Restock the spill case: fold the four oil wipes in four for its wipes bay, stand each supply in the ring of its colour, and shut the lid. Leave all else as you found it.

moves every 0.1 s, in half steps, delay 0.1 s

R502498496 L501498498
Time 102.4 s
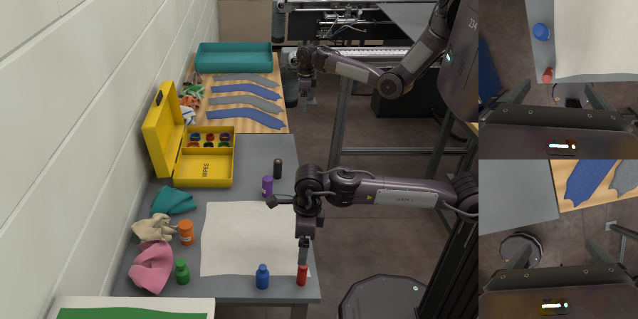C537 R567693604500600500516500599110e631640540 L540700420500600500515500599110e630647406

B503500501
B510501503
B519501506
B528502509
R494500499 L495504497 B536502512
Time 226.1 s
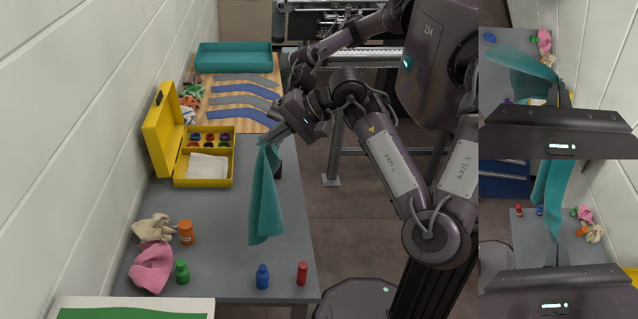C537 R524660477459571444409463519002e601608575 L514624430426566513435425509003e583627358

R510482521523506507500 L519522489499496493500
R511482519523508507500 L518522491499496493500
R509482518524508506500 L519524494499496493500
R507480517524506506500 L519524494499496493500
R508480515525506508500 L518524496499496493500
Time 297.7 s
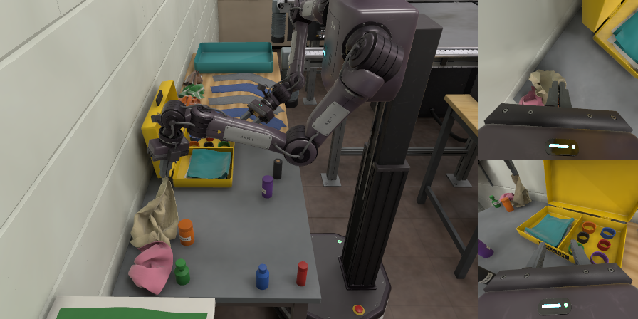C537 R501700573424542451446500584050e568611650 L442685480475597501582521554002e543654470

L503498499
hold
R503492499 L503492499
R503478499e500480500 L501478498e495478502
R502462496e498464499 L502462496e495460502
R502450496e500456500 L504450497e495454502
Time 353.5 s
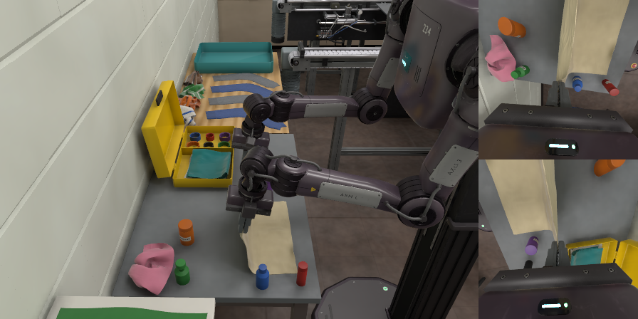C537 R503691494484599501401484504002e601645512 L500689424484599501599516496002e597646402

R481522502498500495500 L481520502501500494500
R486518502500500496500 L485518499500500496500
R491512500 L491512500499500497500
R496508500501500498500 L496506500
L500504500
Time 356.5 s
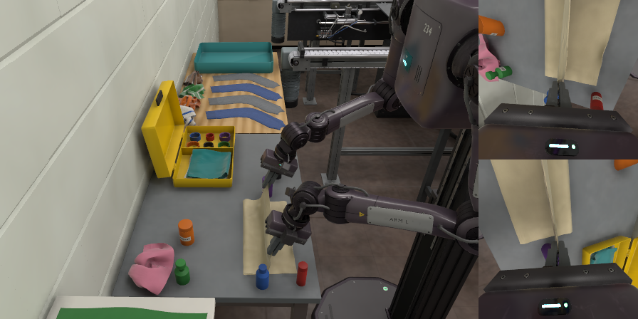C537 R521711495461592501408461504002e624645531 L520711424461592502592539496002e621645382

R522520500502500510500 L523520498500500509500
R522520500500500509500 L523520498500500509500
R522520500500500509500e518496509 L525520499502500510500
R522520500500500509500 L525522499500500509500
R522522500500500509500 L525522499500500509500
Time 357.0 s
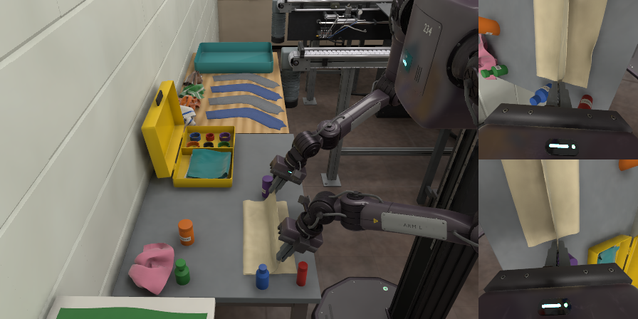C537 R527717495453588502412453504002e628643536 L527717424453588502588547497002e625643376

R521520499500500509500 L521520498500500509500
R519520498501500507500 L521520499501500507500
R516518499501500507500 L518516500499500506500
R512512499 L513512497499500506500
R509508500501500503500 L510508498
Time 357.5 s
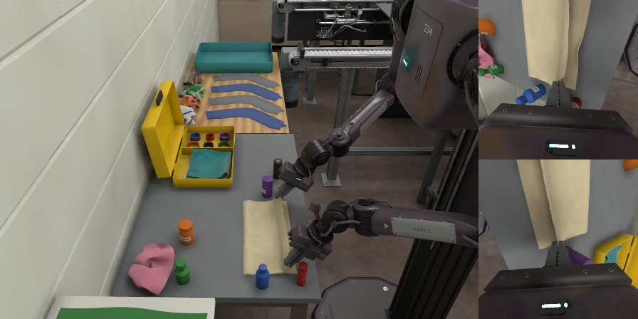C537 R532723494446584502416446504002e631642538 L532723424447585502585553497002e628641374

R506504501501500503500 L506504501
hold
hold
hold
R503496499500500500510 L503496499500500500510
R504492500500500500524 L505492498500500500524
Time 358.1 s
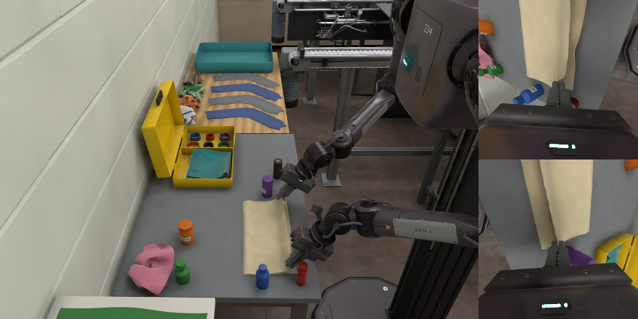C537 R532724494445584502416445504002e631642538 L533724424446584502584554496002e628641373

R513484500 L513486500
R523478498 L523478503
R534470495 L535468507
R538464497 L538464508502500501510
R530464495501498498500 L530464511501496498500
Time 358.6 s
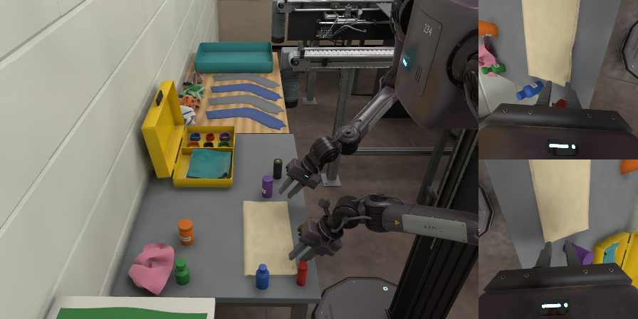C537 R537719494446584502416446504026e635640541 L538719424446584502584554497026e632639371

R515466492502496492505 L518468514503492495504
R501470489505490487500 L508470515506486488500e509508522
R492472489506486483508 L504472518507480481503
R487474486506486480500 L505474521508478480500
R484474483506484480507 L504476522510476480504
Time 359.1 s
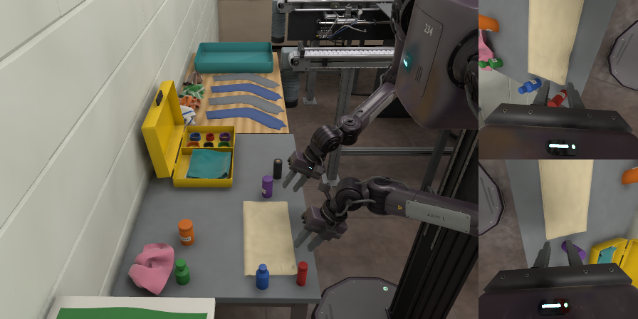C537 R540710491455589501411455495034e635639543 L542709429456590501589544510034e635640373

R481476479506484479500 L504478522510476480500
R480480478506486479503 L504480522509476482503
R480484478506484480500 L502486521507478481500
R481488479505480482504 L502490521507478481504
R481492479505476487500 L502492521506476485500
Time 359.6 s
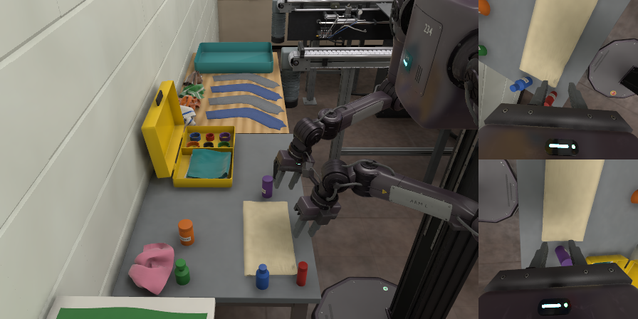C537 R534704486473596500406474478045e628645531 L543705435473596501591526533045e630644383

R481494477504472488504 L503494520502476487504
R479494476504472488500 L503494520502478487500
R480494474504472488503 L502494519502478487503
R480494474505472487500 L502494521504478488500
R477496475503472486504 L502496521504478488504
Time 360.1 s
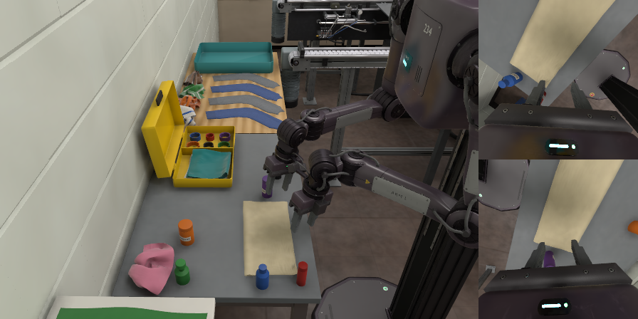C537 R528703479485599499413486453052e619647519 L543703440485599499583513554052e621646388

R475496474502472487500 L502496523502478487500
R476496472503472490503 L501496521502478487503
R478496473503474490500 L502498519502480487500
R482496477503478490500 L501498516503482490500
R487496482501482494500 L501498512501486494500
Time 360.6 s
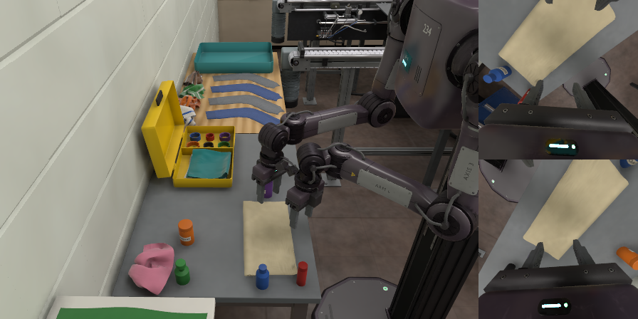C537 R521703472497600499427498432059e606646508 L543703446497600499572503570059e614647394

R492498489500488496500 L503498508500490496500
R496498494
R501498498
L502498501
hold
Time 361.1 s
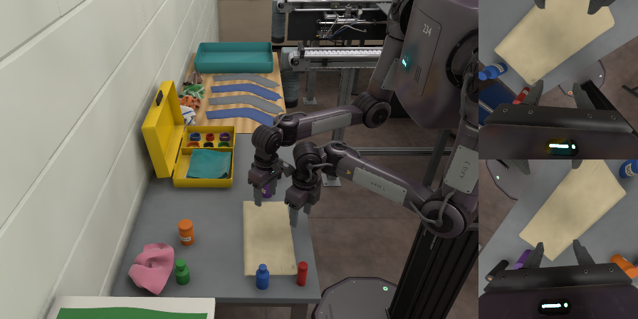C537 R519702470500600500432500426059e601645505 L543703448500600499567501574059e612648396

B500500501
B501495506
B502487517
B504478529
L501498507500500500500 B506470541
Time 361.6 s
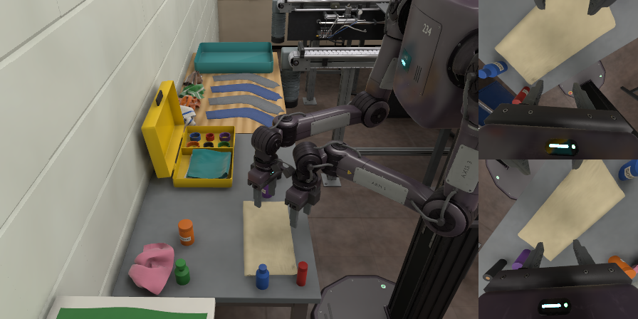C537 R518702468500600500435500424059e600645507 L543703447500600500565500576059e613648398

B507462550
B509456559
B511451566
L502500501 B512448571
B512446574
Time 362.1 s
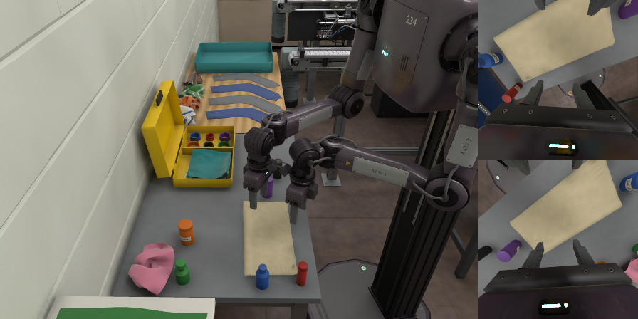C537 R513702467500600500453500412059e585645520 L541702452500600500546500589059e620648417

B512445575
B512446574
B512448571
B511451567
B509456559
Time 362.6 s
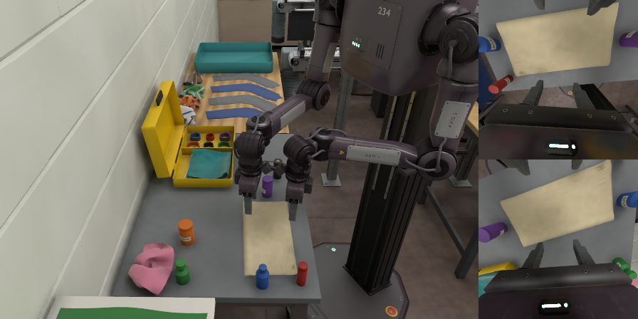C537 R507702463500600500477500403059e562645533 L539702455500600500522500597059e624648444

B508463550
B506470541
B504478530
B502487518
B501495507
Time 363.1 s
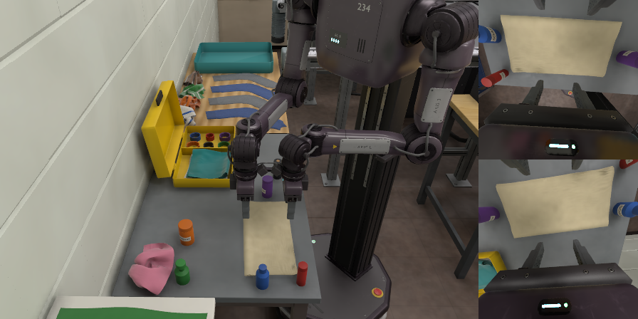C537 R504702459501600500496500400059e545645538 L536703457500600499504501600059e623648462

hold
hold
hold
hold
R501500503 L499500502
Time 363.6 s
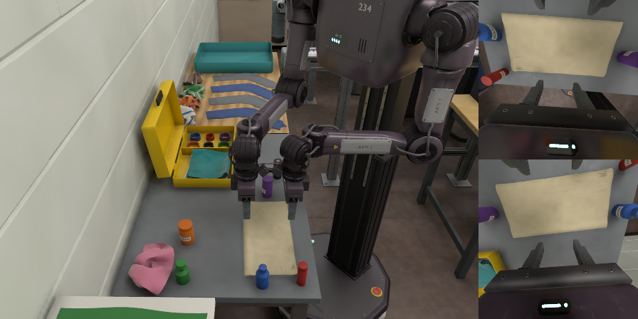C537 R504702458500600500496500400059e544645539 L537703457500600500503500600059e622648463

R503508504 L498508504
R507520504 L496518503
R512530504 L495530504
R512536504 L494538504500502500500
R510540503 L494540504
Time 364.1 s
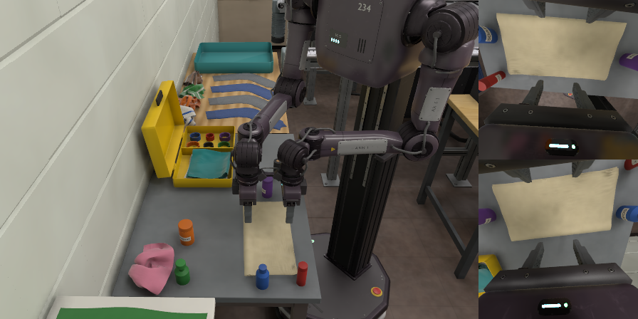C537 R505707459500600500496500400059e543645540 L536707457500600500503500600059e621648466

R506540501 L495538502
R506536501 L496536503
R506532501 L499532502
R504524502 L500522500
R504516502 L500514500
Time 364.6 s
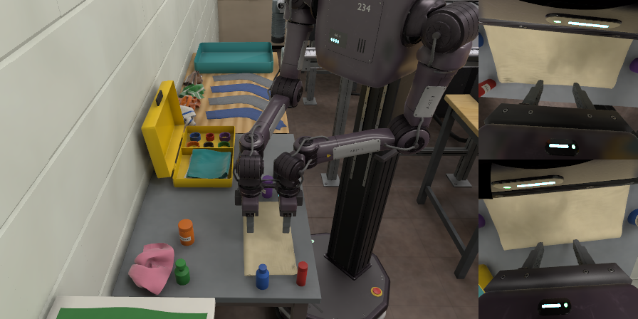C537 R507718459500600500496500400059e541645540 L534718458500600500504500600059e618647474

R502506501 L502508501
L502502501
hold
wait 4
L501498498
hold
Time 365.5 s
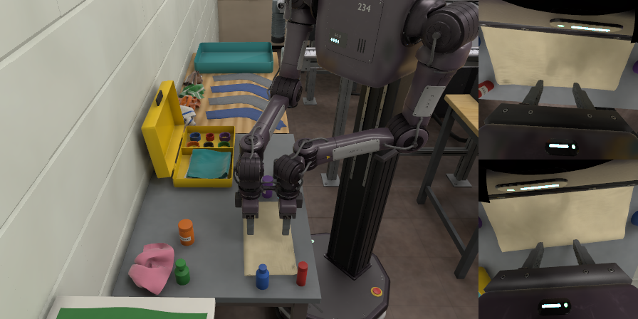C537 R507720459500600500496500400059e540645540 L534720458500600500504500600059e617647475

hold
hold
R502504501 L502504501
R503512499 L502512501
R501518498 L502520501
R501522498 L502524501
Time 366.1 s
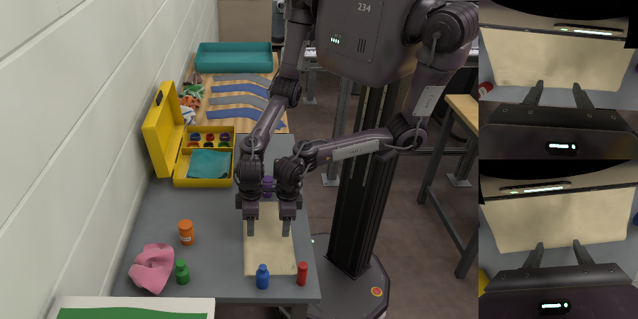C537 R507722458500600500496500400059e540645540 L534722457500600500504500600059e617647475

R501522498 L502522501
R502520501499502502500 L503518499
R502514501 L502512501
R502508501 L502510501
hold
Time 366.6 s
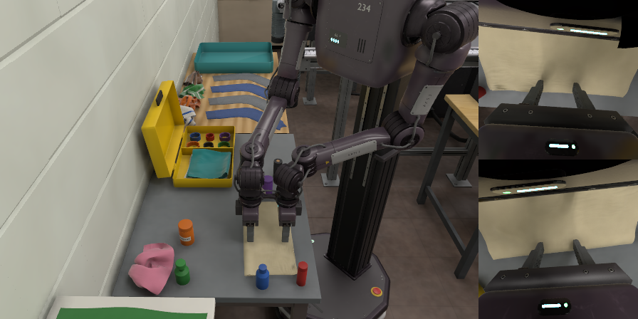C537 R507727458500600500495500400059e538644538 L534727457500600500504500600059e615647478

hold
hold
R502500501
hold
L502502501
R502500501 L502504501
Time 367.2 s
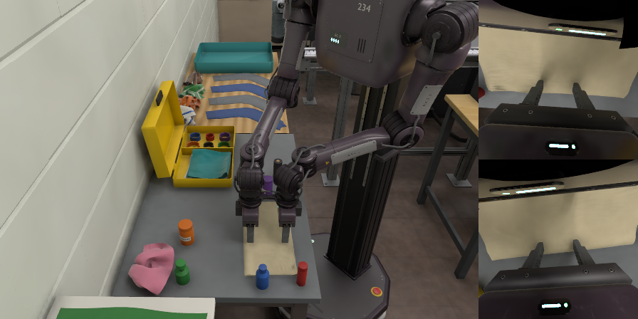C537 R507728458500600500495500400059e538644538 L534727457500600500504500600059e615647478

R502502501 L502506501
R502502501500500500492 L502506501502500501493
hold
R502502501502500501492 L502500501500500500491
L502502501
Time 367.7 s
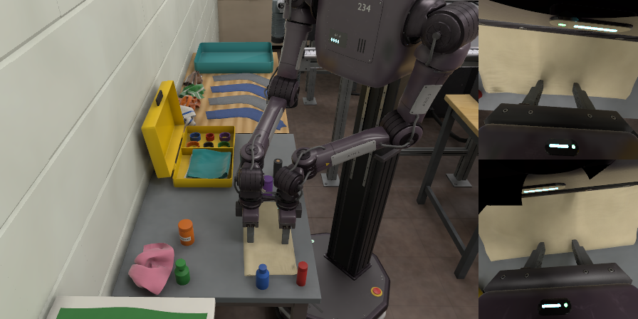C537 R507728458500600500495500400051e538644538 L534729457500600500504500600054e615646479

L502504501
R499502502
R499504502500500500492 L502504501500500500493
R500504500
R502506501
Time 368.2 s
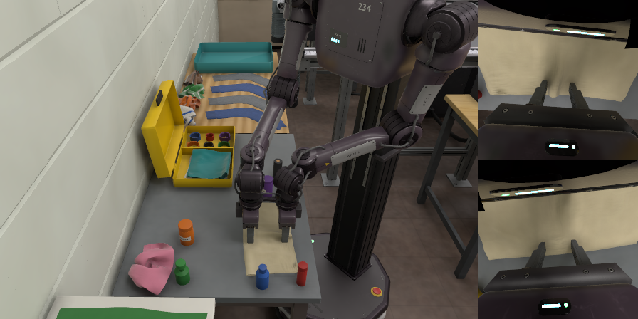C537 R507729458499600500495500400051e537643537 L534729457500600500504500600044e614646479

hold
R501504503500500500500 L502506501
hold
R501504503500500500492 L504504502500500500492
hold
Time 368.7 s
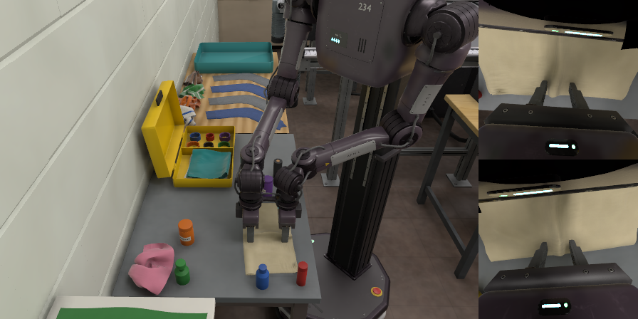C537 R507729458499600500495500400043e537643537 L534729457500600500504500600044e614646479

hold
R503506504
L503506499
hold
R501504503500500500493 L502506501500500500492
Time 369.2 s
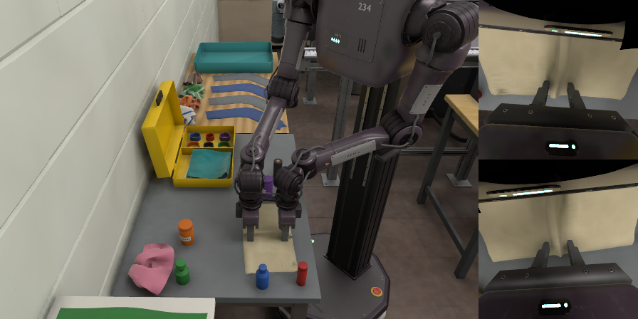C537 R507729458499600500495500400036e537643537 L534729457500600500504500600036e614646479

hold
L504504502
hold
R503506504
L504506500
R501504503
hold
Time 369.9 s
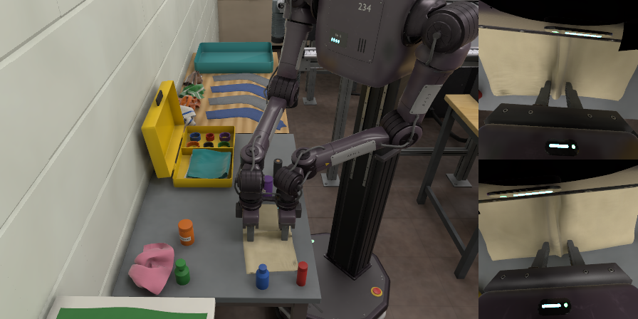C537 R507729458499600500495500400031e537643537 L534729457500600500504500600028e614646479

R501504503500500500492 L504506502500500500492
hold
hold
R503506504
L504504500500500500504
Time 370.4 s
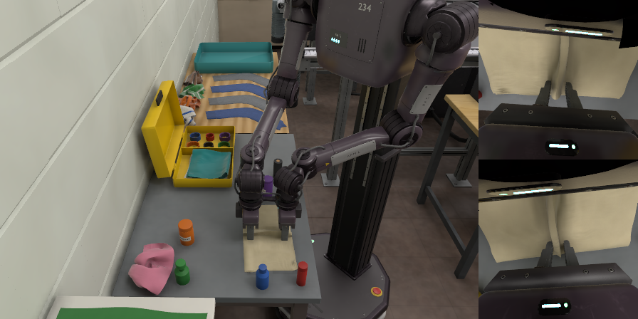C537 R507729458499600500496500400022e537643537 L534729457500600500504500600028e614646479

R503504504
R503504504501500498490 L504506500501500498492
hold
hold
hold
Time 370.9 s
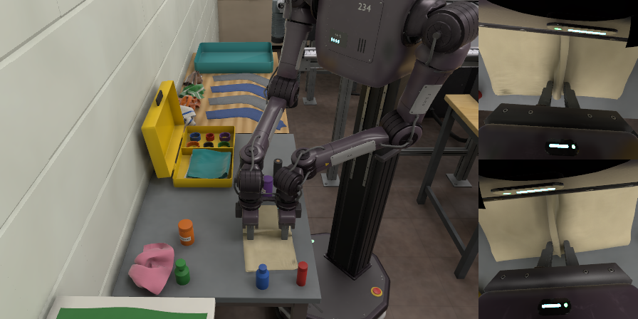C537 R507729458500600500495500400022e537643537 L534729457500600501504499600021e614646479

R503506504
L504506502
R503506504502500501496 L504506502500500500493
hold
R502506505500500500494 L504506502500500500494
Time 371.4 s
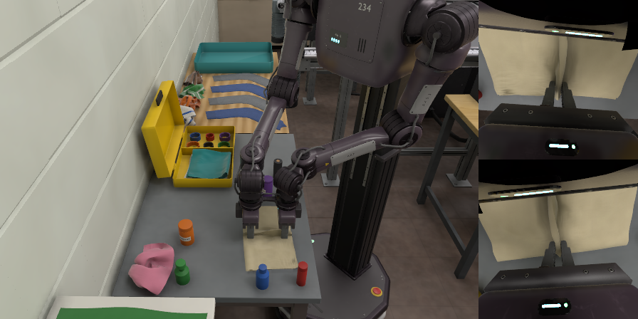C537 R507729458499600500495500400011e537643537 L534729457500600500504500600012e614646479

R502506505500500500494 L504506502500500500494
R502506505500500500495 L504506502500500500494
R502506505500500500495
R502506505501500498495
hold
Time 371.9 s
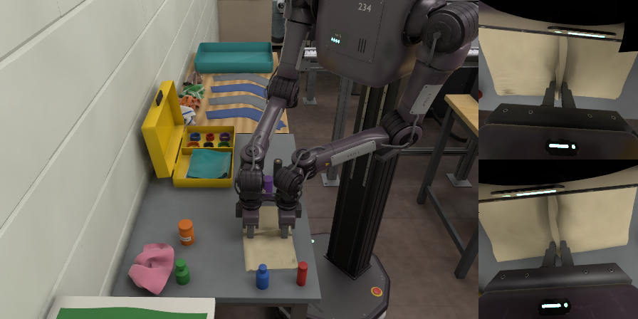C537 R507729458499600499496499400010e537644537 L534729457500600500504500600012e614646479

hold
R502506505502500501500
hold
hold
R504496506 L504496502
